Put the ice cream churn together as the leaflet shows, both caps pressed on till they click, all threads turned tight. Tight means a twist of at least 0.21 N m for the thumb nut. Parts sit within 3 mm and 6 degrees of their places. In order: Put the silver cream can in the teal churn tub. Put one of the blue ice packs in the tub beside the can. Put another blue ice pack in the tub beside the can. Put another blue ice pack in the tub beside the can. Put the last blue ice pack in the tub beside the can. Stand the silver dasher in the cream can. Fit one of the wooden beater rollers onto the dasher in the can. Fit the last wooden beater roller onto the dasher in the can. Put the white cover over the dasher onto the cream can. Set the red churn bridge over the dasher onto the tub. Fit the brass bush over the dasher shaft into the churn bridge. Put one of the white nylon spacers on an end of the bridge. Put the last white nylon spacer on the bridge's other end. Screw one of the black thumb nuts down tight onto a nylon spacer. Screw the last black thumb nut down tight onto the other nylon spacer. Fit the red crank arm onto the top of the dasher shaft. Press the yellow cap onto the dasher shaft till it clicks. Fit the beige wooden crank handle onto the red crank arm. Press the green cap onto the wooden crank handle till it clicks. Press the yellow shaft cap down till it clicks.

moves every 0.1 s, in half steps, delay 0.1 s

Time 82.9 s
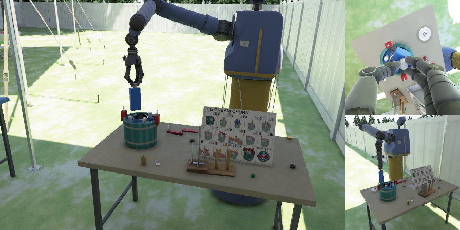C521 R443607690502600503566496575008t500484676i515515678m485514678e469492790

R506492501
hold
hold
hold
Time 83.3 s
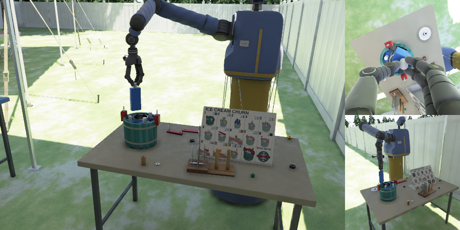C521 R444607690502600503566496575008t500484676i515515678m485514678e469492790

R505504498503494499500
R509514495503490497500
R509520495
R504520500500498500500
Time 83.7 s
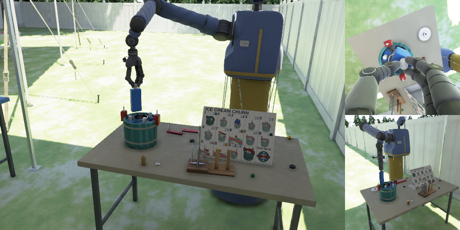C521 R444610689503600505563494577008t500484676i515515678m485514678e469492788

R503518499
R506518496
R506526496e496528485
R504538502e489546491
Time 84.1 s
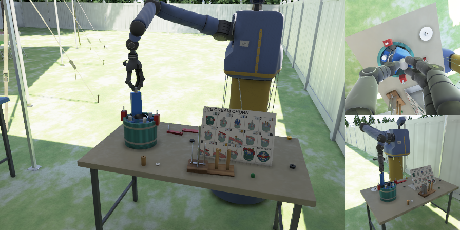C521 R445615688503600505563494578008t500484676i515515678m485514678e469495786

R500552504
R503564503
R504570502e490558483
R504572502501500503500e491564481
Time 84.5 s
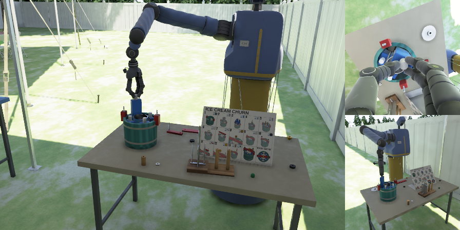C521 R445628688503600505563494578008t500484676i515515678m485514678e467503785

R503572503e495552481
R504570502e499544478
R504562502502500501500e497554481
R504554502e496558483
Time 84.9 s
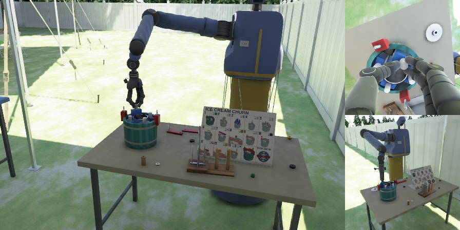C521 R445644688502600506563494578008t500484676i515515678m485514678e465513782

R503542503
R501526503
R504510502
hold
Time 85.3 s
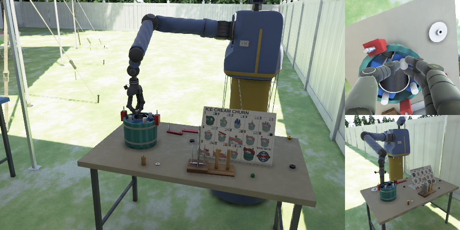C521 R444653688502600507563493577008t500484676i515515678m485514678e465521780

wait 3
R504498502
R504500502t500513494i500490496m500490496
Rt500504498i500496499m500497499
Rt500499500i500501500m500501500
Rt500498500i500502500m500502500
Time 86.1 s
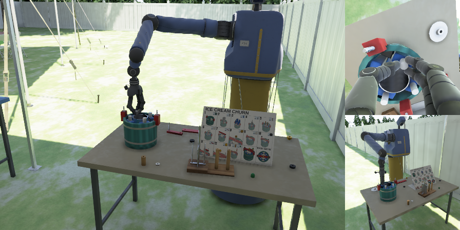C521 R445653688502600507563493577010t500483676i515515679m485515678e465521780

Rt500497500i500503500m500503500
Rt500496500i500504500m500504500
Rt500493500i500508499m500509499
Rt500495500i500508499m500508500
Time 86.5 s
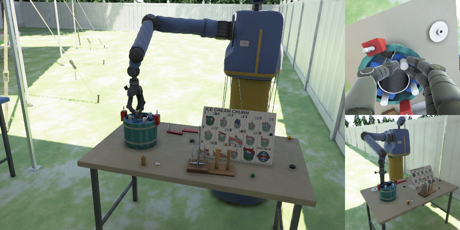C521 R445653688502600507563493577018t500479676i515519679m485519678e465522780

Ri500504500m500504500
hold
Ri500499500
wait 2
R502472501
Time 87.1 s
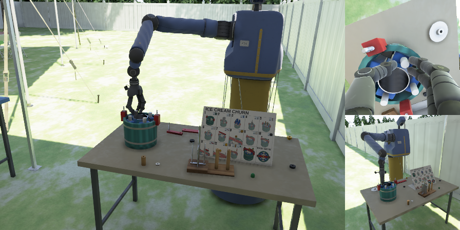C521 R445653688502600507563493577027t500475676i515525678m485524678e465522780

R505444498t500502500i500497500m500497500
R520420485t500504499i500497499m500497499
R540418468500502500500t500502500i500498500m500498500
R559430445t500505499i500496499m500496499e520470454
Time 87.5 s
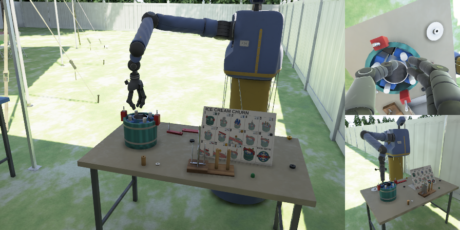C521 R447642686502600506563494577022t500477676i515522678m485522678e465518782

R570450435500504500500t500499501i500499501m500500501e525478439
R576462426500504500500e528486431
R581470426500504500500e530494426
R581476424500504500500e533498425
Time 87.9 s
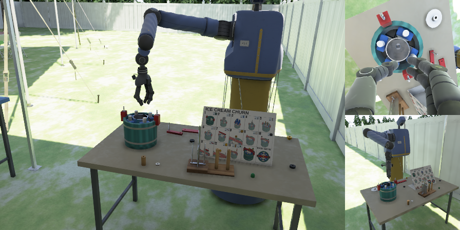C521 R461632672502600506565494576021t500478677i515521678m485522678e469512772

R581480426500504500500e536496428
R581482426498504499500
R583482425497504501500
R582486427497504501500
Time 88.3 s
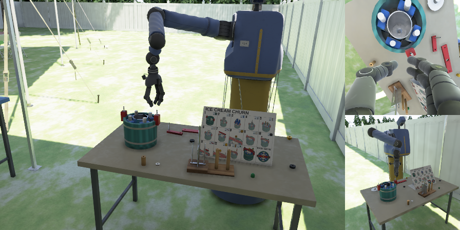C521 R478628656502600506567494574022t500477677i515521678m485522678e476510757

R584486423498504499500
R581488426498504499500e552502420
R581486424498504499500e556498422
R581484424498504499500e566484420
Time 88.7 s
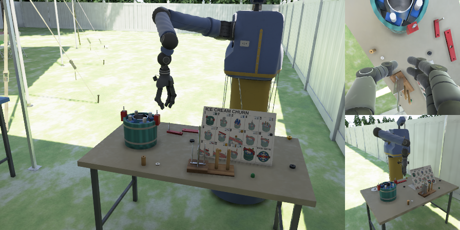C521 R495627639503600505570495572022t500477677i515521678m485522678e485510742

R581486426498504499500e570486421
R581486426497504501500
R581488426497504501500
R581490426497504501500
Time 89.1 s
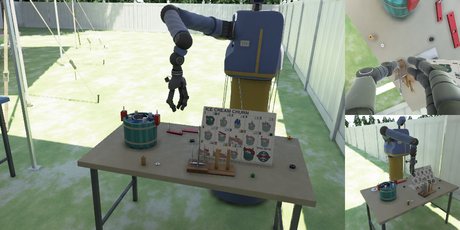C521 R512624623503600504572495570022t500477677i515521678m485522678e499507727

R581492424497504501500
R584496423498504499500
R583498425500504500500
R580506428499504502500
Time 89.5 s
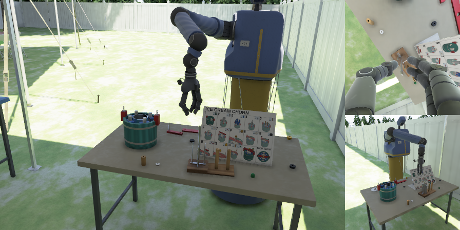C521 R528623606504600504574495567022t500477677i515521678m485522678e514510712

R572518436497504501500e591534437
R549532458
R522538484
R504528502
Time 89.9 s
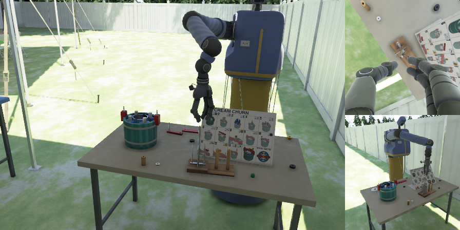C521 R541629595503600504575495566022t500477677i515521678m485522678e532515700

R499508502
R501498503
R505498502
hold
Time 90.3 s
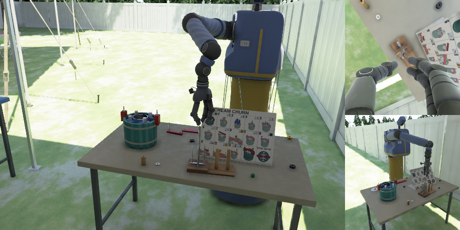C521 R540632595503600503575496566022t500477677i515521678m485522678e532517700

hold
hold
hold
hold
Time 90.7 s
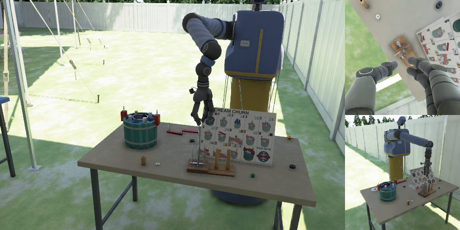C521 R541632594503600503575496566022t500477677i515521678m485522678e532517700

R503498503
R500498504
hold
hold
hold
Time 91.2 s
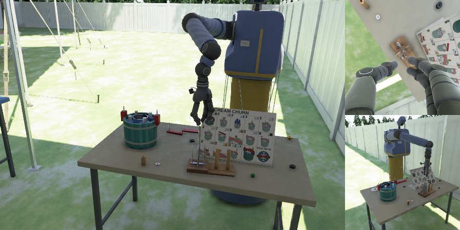C521 R540632595503600503575496566022t500477677i515521678m485522678e531517700

R500512504
R498526505499502502500
R498534505
R500532504
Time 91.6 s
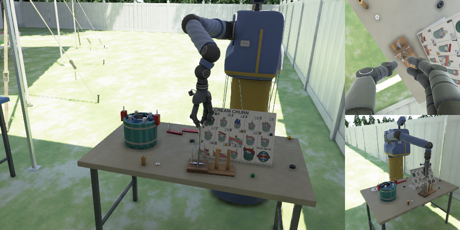C521 R540636595503600503576496565022t500477677i515521678m485522678e531519700

R503528503
R504520502
R504510502
hold
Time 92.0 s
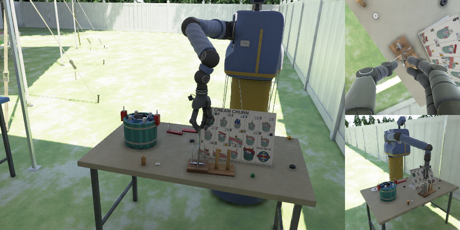C521 R539642595503600503576496565022t500477677i515521678m485522678e531523700

hold
Rt500505500i500494500m500494500
hold
Rt500505500i500494500m500494500
Rt500505500i500494500m500494500
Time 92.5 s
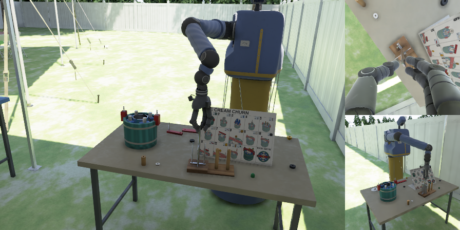C521 R539642595503600502576496565013t500481677i515517679m485517678e530524699

Rt500505500i500494500m500494500
Rt500505500i500494500m500494500
Rt500505500i500497500m500494500
Rt500505500i500500499
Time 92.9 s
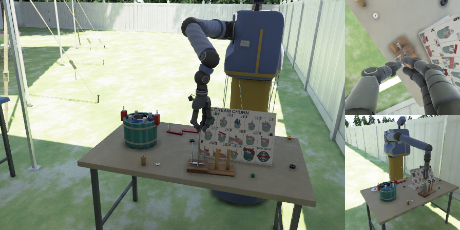C521 R539642595503600502576496565001t500487677i515510679m485510679e530524699

Rt500504498i500495498m500496498
Rt500509495i500489495m500493496
Rt500512493i500485494m500490495
Rt500512494m500492496
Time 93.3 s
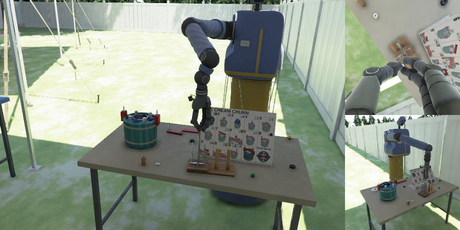C521 R539642595503600502576496565000t500491676i515510678m485504676e531524699

Ri500486494
Rm500494497
hold
R504494502
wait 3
R503464503
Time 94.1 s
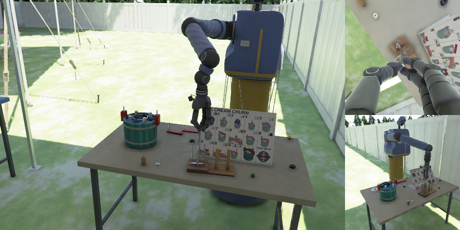C521 R540642595503600503576496565000t500491675i515509678m485503676e531524699

R503430503
R502400501t500513494i500485494m500493497
R503390503t500515492i500483492m500491495
R503388503t500518490i500481491m500489494e524434500
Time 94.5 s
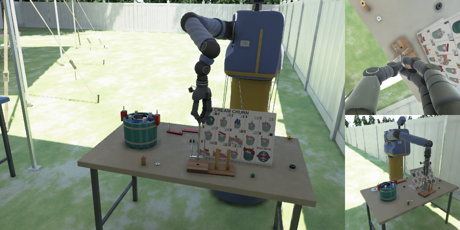C521 R539627595503600502576497565000t500491675i515509678m485503676e529517701

R499396506t500520489i500479490m500487494e532430497
R497404507t500521488i500478489m500487493e527442499
R493414510m500487493e520456500
R487426514e518454504
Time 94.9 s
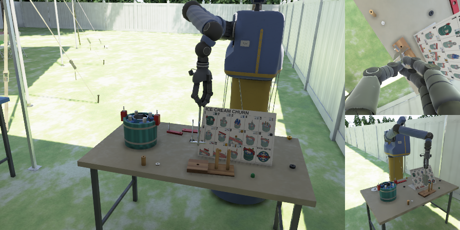C521 R539607596503600502576497565000t500492675i515508678m485501675e531501704

R483432519502500501500t500521489e514456508
R477438527i500478489e501464513
R473444532503502499500e493472516
R466450537
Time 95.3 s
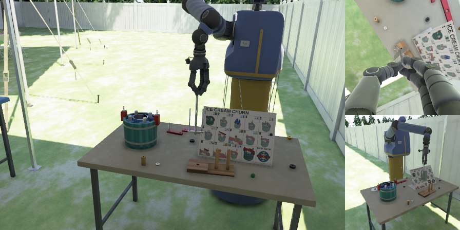C521 R534593600502600503576496565000t500492675i515508678m485501675e531490708

R458454541
R451456546502502501500e475474528
R448458554e479460532
R443458560e474460539
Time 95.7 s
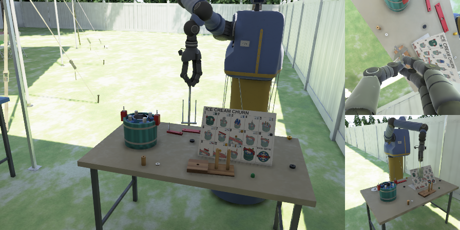C521 R524585609503600504577495564000t500492675i515508678m485501675e524482716

R438458562503502499500e469472541
R432460564
R429464567
R427470571504502502500
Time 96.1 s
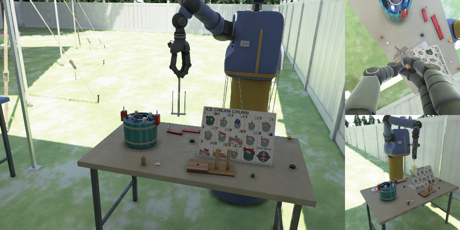C521 R510577622504600504577494563000t500492675i515508678m485501675e515474727

R427476573
R427486573504502500500
R427492573e461498544
R425496572e463498545
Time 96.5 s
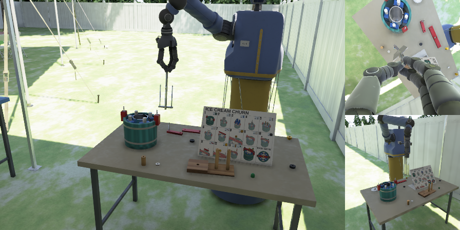C521 R494574637504600506578493562000t500492675i515508678m485501675e505470740

R424494574502502501500e463502545
R427494571e464506541
R430494570504502502500i500477488e470506537
R434496565e476506531
